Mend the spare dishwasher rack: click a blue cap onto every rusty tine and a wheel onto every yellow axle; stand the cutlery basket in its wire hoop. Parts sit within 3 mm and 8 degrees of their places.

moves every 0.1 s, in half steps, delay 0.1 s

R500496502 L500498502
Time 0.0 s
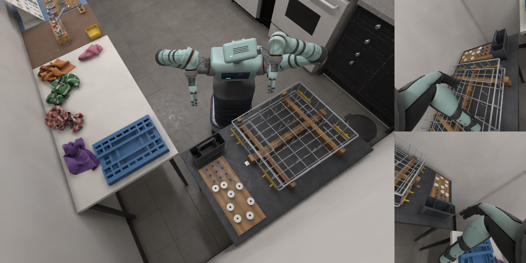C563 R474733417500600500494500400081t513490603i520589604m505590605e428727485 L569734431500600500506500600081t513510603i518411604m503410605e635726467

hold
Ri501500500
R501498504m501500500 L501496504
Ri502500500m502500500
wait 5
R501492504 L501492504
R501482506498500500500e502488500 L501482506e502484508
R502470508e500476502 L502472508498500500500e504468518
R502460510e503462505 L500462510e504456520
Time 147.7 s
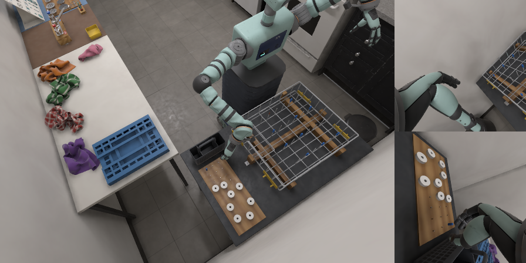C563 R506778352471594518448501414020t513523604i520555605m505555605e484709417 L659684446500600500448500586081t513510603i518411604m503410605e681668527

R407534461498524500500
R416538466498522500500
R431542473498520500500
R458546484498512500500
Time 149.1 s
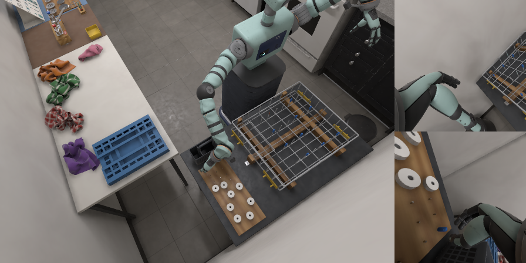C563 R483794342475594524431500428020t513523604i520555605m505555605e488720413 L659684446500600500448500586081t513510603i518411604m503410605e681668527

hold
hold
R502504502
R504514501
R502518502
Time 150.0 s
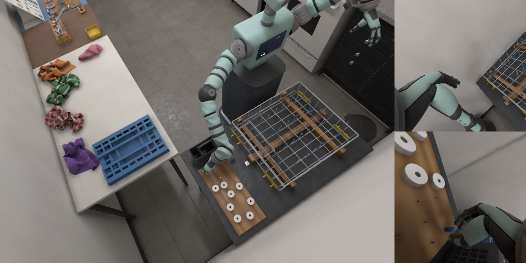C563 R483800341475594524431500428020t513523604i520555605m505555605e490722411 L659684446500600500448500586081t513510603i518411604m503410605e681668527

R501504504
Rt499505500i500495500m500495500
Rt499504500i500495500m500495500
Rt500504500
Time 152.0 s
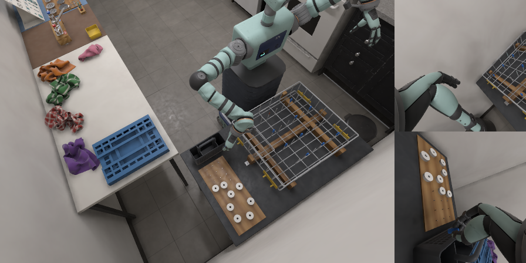C563 R515772366469594515453499412004t512531604i520547605m506548605e481705421 L659684446500600500448500586081t513510603i518411604m503410605e681668527

R580452566502480500500
R582456565502482500500e529478484
R583464567502482500500e542478477
R585470569500480500500e548480474
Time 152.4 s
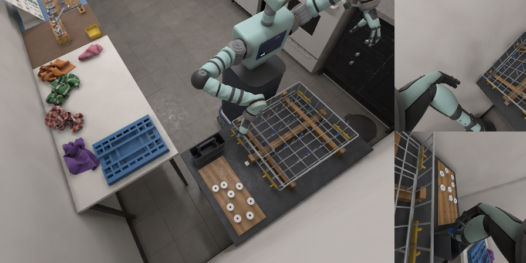C563 R530763378468594512465500406004t512531604i520547605m506548605e484702419 L659684446500600500448500586081t513510603i518411604m503410605e681668527

R587480570500480500500
R588490572502480500500
R588498572502480500500
R587504570502482500500
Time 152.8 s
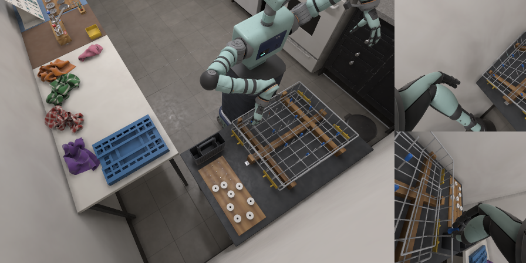C563 R548759392466594506480499402004t512531604i520547605m506548605e496698413 L659684446500600500448500586081t513510603i518411604m503410605e681668527

R587510570502482500500
R585514571502480500500
R578520566502482500500
R566528556500484500500
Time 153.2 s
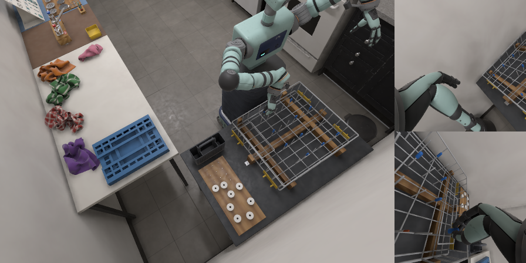C563 R567762407465594501494499400004t512531604i520547605m506548605e517694408 L659684446500600500448500586081t513510603i518411604m503410605e681668527

R540538535e570514494
R515540515502496498500e533520493
R503524505
hold
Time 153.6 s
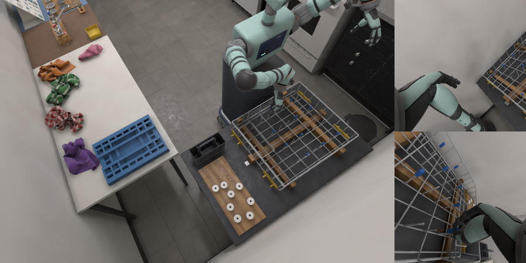C563 R577770415465594499502499400004t512531604i520547605m506548605e533695407 L660684446500600500448500586081t513510603i518411604m503410605e681668527

hold
R498498502
hold
R500500500
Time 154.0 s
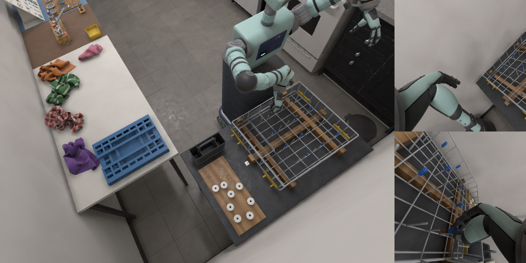C563 R577771415466594499502500400004t512531604i520547605m506548605e533696406 L659684446500600500448500586081t513510603i518411604m503410605e681668527

R500502498
R500510498
R498518500
R498522502
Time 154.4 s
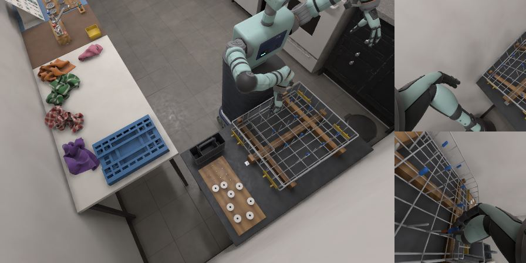C563 R577772414466594499502500400004t512531604i520547605m506548605e533697406 L659684446500600500448500586081t513510603i518411604m503410605e681668527

R498520502t501503499i500499499
R498516500t500501500i500499500m500499500
R496510501t500499500i500501500m500501500
R498504502t500499500i500502500m500502500
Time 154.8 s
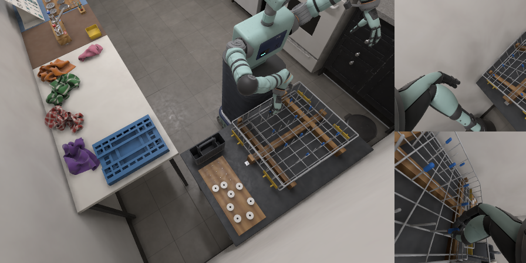C563 R577777414466594499502500400004t512531604i520547605m506548605e535701405 L659684446500600500448500586081t513510603i518411604m503410605e681668527

R498500502t500498500i500503500m500502500
Rt500497500i500503500m500503500
R498496502t500494500i500507500m500506500
R498482502
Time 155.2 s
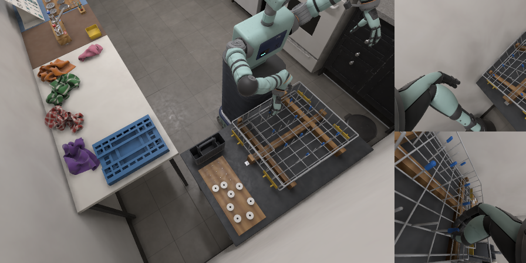C563 R577778414466594499502500400009t512529604i520550605m506550605e535701405 L659684446500600500448500586081t513510603i518411604m503410605e681668527

R498468500m500504500
R499468494t501498500
R498476488
R498486482
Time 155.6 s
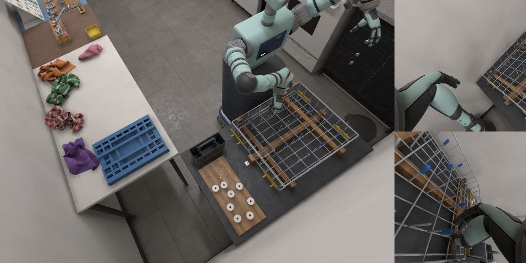C563 R577773413466594499502500400019t512524604i520555605m506555605e532697406 L659684446500600500448500586081t513510603i518411604m503410605e681668527

R498494478
R499500486e489516494
R500504498
R498502502
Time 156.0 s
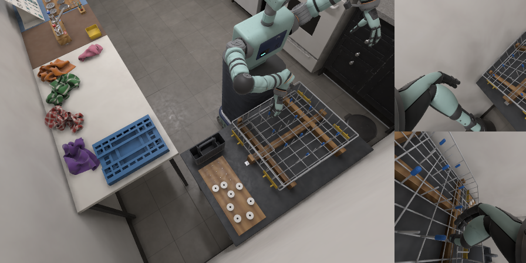C563 R577772410466594499502500400020t513523604i520555605m506555605e530699405 L659684446500600500448500586081t513510603i518411604m503410605e681668527

hold
hold
hold
hold
R496500501
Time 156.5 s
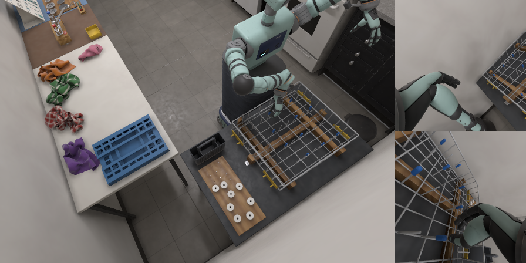C563 R577773410466594499502500400020t513523604i520555605m506555605e530699405 L659684446500600500448500586081t513510603i518411604m503410605e681668527

hold
hold
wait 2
R501500504
R501504504
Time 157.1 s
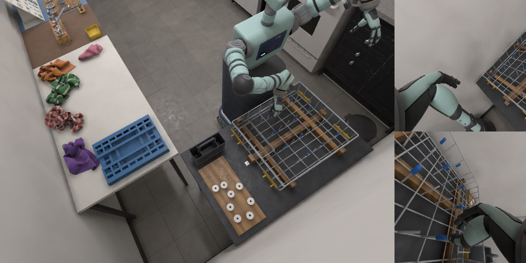C563 R577773410466594499502500400020t513523604i520555605m506555605e530700405 L659684446500600500448500586081t513510603i518411604m503410605e681668527

R500506502
R498508502
R498512502
R498516502
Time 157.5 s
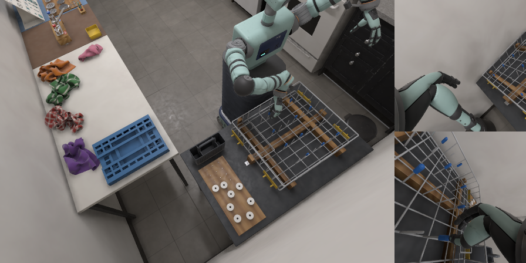C563 R577775410466594499502500400019t512524604i520555605m506555605e531701405 L659684446500600500448500586081t513510603i518411604m503410605e681668527

R496520501
R494522499
R491524498t506497502
Rt508496502
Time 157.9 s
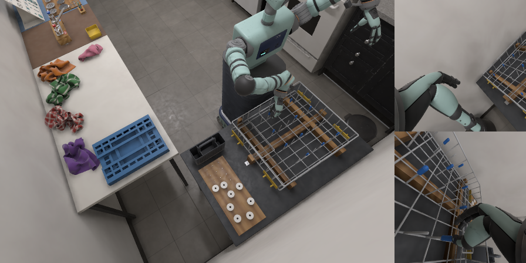C563 R578776411466594499502500400017t507526603i520555605m506555605e532702405 L660684447500600500448500586081t513510603i518411604m503410605e681668527

Rt510495503
Rt512495503
Rt513495503
R487518496t514491502i500503500m500503500
R487500496t516484502i500509500m500509500
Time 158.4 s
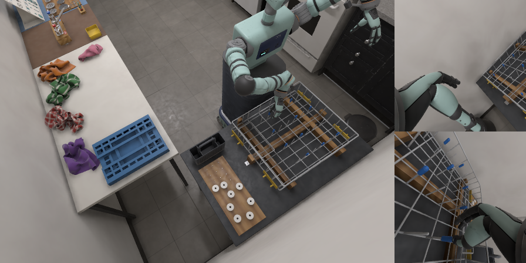C563 R578776410465594500502501400018t507525603i520555605m506555605e532702405 L660684447500600500448500586081t513510603i518411604m503410605e681668527

R485478495t517478501i500512500m500512500
R478454484t514478500
R471434469498498498500t497494499e437476511
R458440451498496500500t491503499e414496509
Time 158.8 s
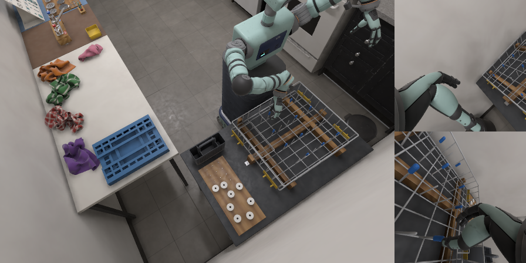C563 R575769407466594500502501400050t524505605i520567605m506567605e523697406 L659684445500600500448500586081t513510603i518411604m503410605e681668527

R444456434498496500500t490506500
R438468423500496500500t494504500
R437474419500494500500
R439478418498494500500
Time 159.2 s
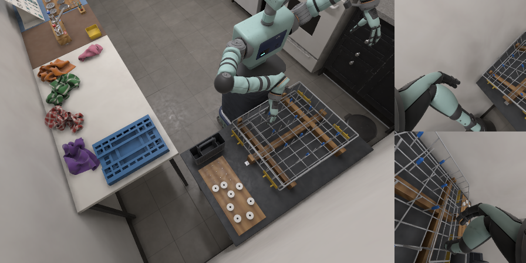C563 R565761394466594499505501400046t514509605i520568605m506568605e507699409 L659684446500600500448500586081t513510603i518411604m503410605e681668527

R439482420498494500500
R440482422498494500500
R438482423498494500500
R438482423498494500500
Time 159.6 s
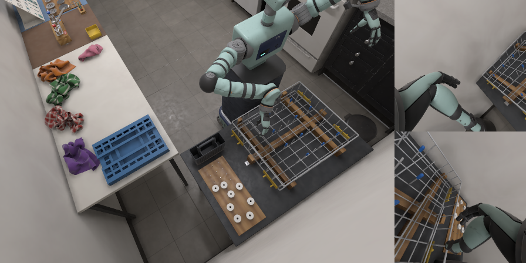C563 R550757373466594497510500401045t513510605i520568605m506568605e488703416 L659684446500600500448500586081t513510603i518411604m503410605e681668527

R440482422498494500500
R440484422498494500500
R442484422498494500500
R442482422500494500500
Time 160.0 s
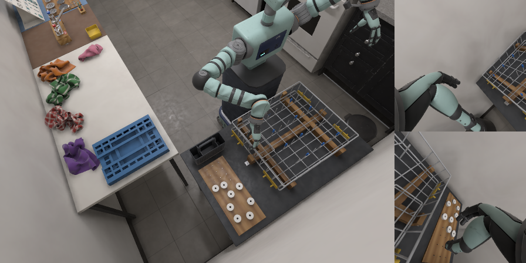C563 R538754358466594496514500401045t513510605i520568605m506568605e484703419 L659684446500600500448500586081t513510603i518411604m503410605e681668527

R444482425500494500500
R456486442498494500500
R469490459498494500500
R486492480
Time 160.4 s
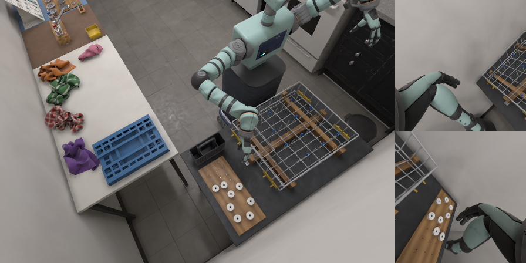C563 R525751341466594495518501402045t513510605i520568605m506568605e483705419 L659684446500600500448500586081t513510603i518411604m503410605e681668527

R497494496
hold
hold
hold
hold
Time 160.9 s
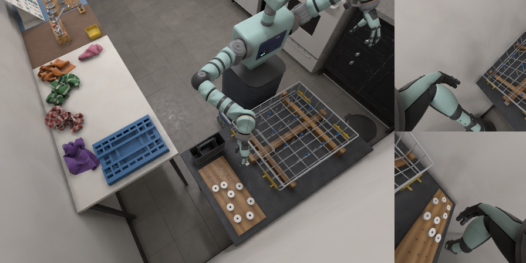C563 R523750338466594494519500402045t513510605i520568605m506568605e483705419 L659684446500600500448500586081t513510603i518411604m503410605e681668527

R505498503
hold
R503496504
hold
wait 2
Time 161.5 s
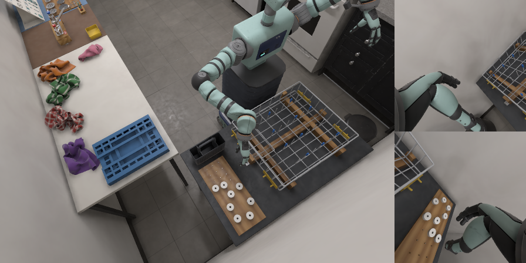C563 R524751339466594494519500402045t513510605i520568605m506568605e483705419 L659684446500600500448500586081t513510603i518411604m503410605e681668527

hold
Li501500500m501500500
Li502500500
Lm502500500
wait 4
B500500499
B499494491
B498484475
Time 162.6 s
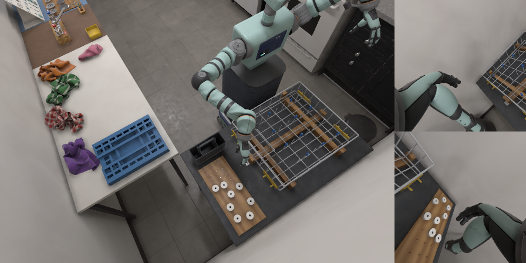C563 R523751339466594494519500402045t513510605i520568605m506568605e483705419 L659684446500600500449500586081t513510603i520411604m505410605e681668527

B496474459
B494466446
B493460438
B493458434
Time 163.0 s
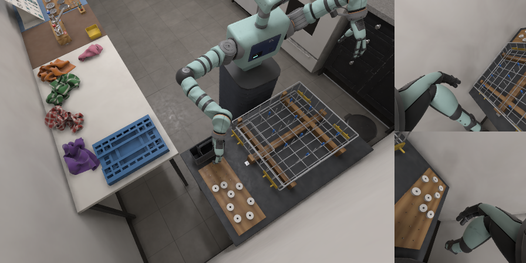C563 R481751343465594499503500400045t513510605i520568605m506568605e453705430 L632684427500600500463500593081t513510603i520411604m505410605e666667504

B493461437
B494466445
B496474458
B498484474
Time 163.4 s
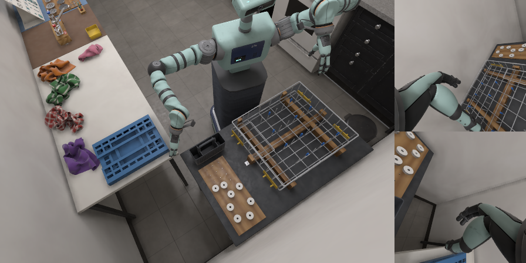C563 R440751355466594504488500401045t513510605i520568605m506568605e430705442 L602684414501600500478500597081t513510603i520411604m506410605e652668487

B500493488
B505494487
B513489474
B521482458
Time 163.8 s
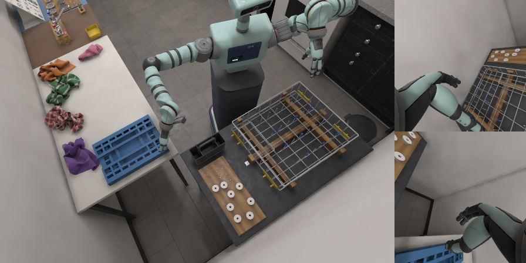C563 R430749359466594506482500402045t513510605i520568605m506568605e421705447 L596684410500600500483500599081t513510603i520411604m506410605e645668479

B527475445
B530471437
B531470435
B529472438
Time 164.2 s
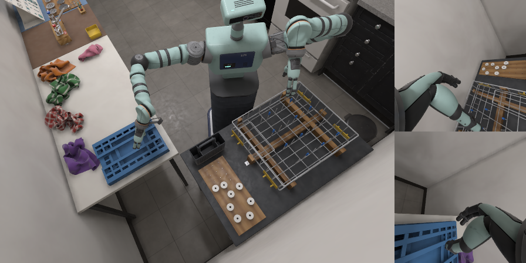C563 R395751365468594512465501406045t513510605i520568605m506568605e405705454 L566685386500600500500500600081t513510603i520411604m506410605e629668450

B525476446
B519482458
B512490475
B504496491
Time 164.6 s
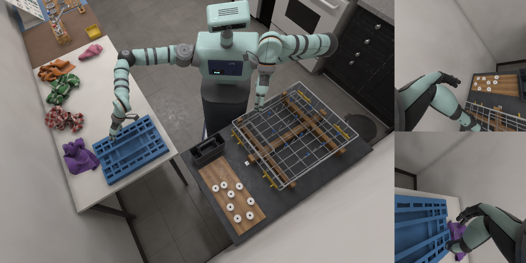C563 R366751378470594517452500412045t513510605i520568605m506568605e388705466 L539684373500600500515500599081t513510603i520411604m506410605e610668424

hold
hold
hold
hold
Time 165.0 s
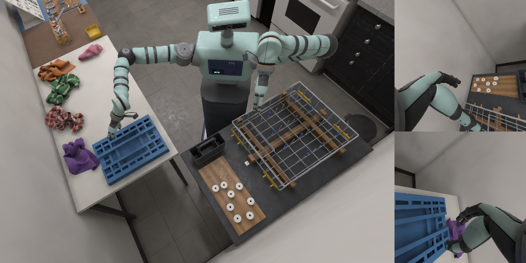C563 R367750379470594517451500413045t513510605i520568605m506568605e387705466 L540684374500600500516500599081t513510603i520411604m506410605e608668421

L493520487499500496500t500499500i500503501m500501500
R500498500 L493542477498502492500t500494501i500509501m500507500
L493564467498502492500t500489501i500514501m500512500
L493580456498502492500t500485501i500512500m500512500
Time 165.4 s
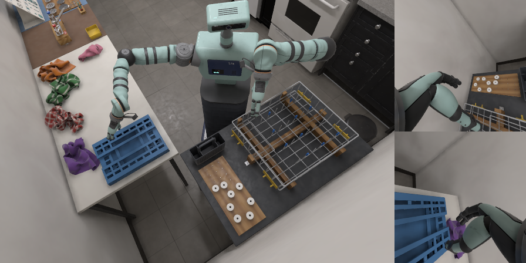C563 R366751378470594517451500413045t513510605i520568605m506568605e387705466 L537691369504600499517500599079t513507604i520417606m505414605e607669419

L493590453498502492500t500487500i500510500m500512500
L490592451496502493500t500489500i500504500m500511500
L488590451496502493500t500495500i500505500m500505500
L488590451498502492500t500496500i500504500m500505500
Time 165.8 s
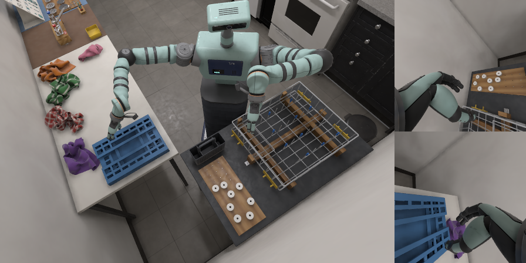C563 R366750378470594517451500413045t513510605i520568605m506568605e387705466 L535711358510599498518500598051t513492604i520428606m505429605e605676411

L488592451498502492500t501484499i500507500m500506499
L490592451496502493500t500499500i500501500m500502500
L490590451496502493500t501485498i500508499m500508499
L490590451496502493500t499506500i500499500m500498500
